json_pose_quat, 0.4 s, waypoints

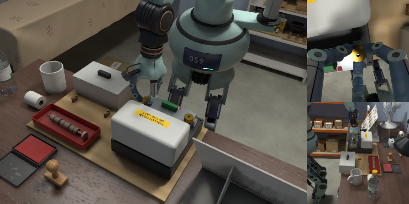R 395 -112 118, 9 -2 -100, -81 -58 -6, 21, tips 0 -18 146, 16 9 147, -15 10 145. Base. Camera 997 74 648, -73 -20 -65, -30 95 5
{"arm": {"position": [0.395, -0.112, 0.118], "rotation": [0.013, -0.887, 0.459, -0.043], "gripper": 0.021, "thumb": [0.000, -0.018, 0.146], "index": [0.016, 0.009, 0.147], "middle": [-0.015, 0.010, 0.145]}, "base": [0.000, 0.000, 0.000]}

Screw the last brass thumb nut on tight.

{"arm": {"position": [0.395, -0.112, 0.119], "rotation": [0.029, -0.652, 0.756, -0.038], "gripper": 0.006, "thumb": [0.000, -0.005, 0.140], "index": [-0.002, 0.001, 0.137], "middle": [-0.002, -0.001, 0.137]}}
